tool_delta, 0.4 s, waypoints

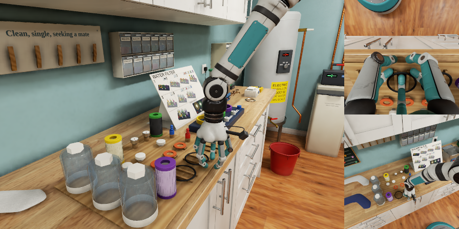R 125 390 623, 0 100 0, -100 0 -6, 43, tips 0 -29 147, 27 -9 147, 18 24 146, -17 24 146, -29 -9 146. Base. Camera 416, -1 33 94, 100 3 0

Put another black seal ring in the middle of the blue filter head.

R500500500501501500494t500500500i501500500m500500500r505493501l500500500
